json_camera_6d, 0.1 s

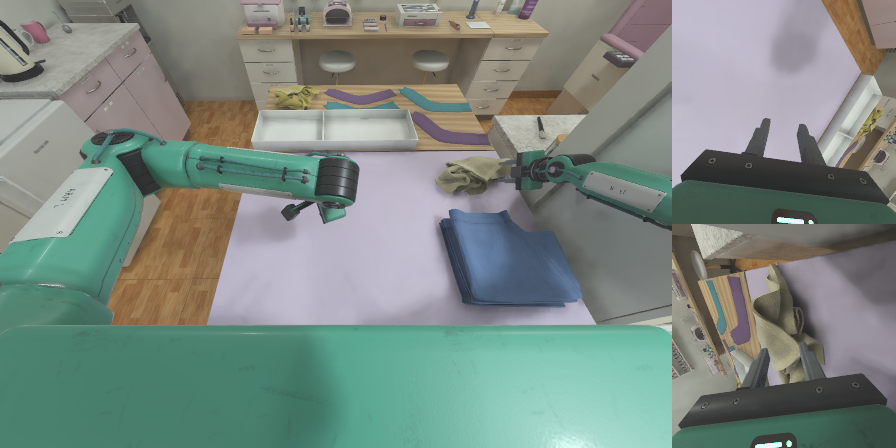R 564 -175 801, -11 -18 98, 10 98 19, 44. L -39 -52 613, -20 9 98, -33 -94 2, 40. Base. Head 0 56. Camera 1489, 0 -55 -83
{"right": {"position": [0.564, -0.175, 0.801], "rotation": [0.988, -0.122, 0.091, 0.103, 0.977, 0.188], "gripper": 0.044}, "left": {"position": [-0.039, -0.052, 0.613], "rotation": [-0.923, 0.316, -0.217, -0.328, -0.944, 0.021], "gripper": 0.040}, "base": [0.000, 0.000, 0.000], "head": [-0.001, 0.981]}

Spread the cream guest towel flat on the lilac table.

{"right": {"position": [0.559, -0.178, 0.827], "rotation": [0.988, -0.122, 0.092, 0.103, 0.977, 0.187], "gripper": 0.044}, "left": {"position": [-0.039, -0.053, 0.614], "rotation": [-0.923, 0.317, -0.217, -0.328, -0.944, 0.020], "gripper": 0.040}, "base": [0.000, 0.000, 0.000], "head": [0.000, 0.980]}
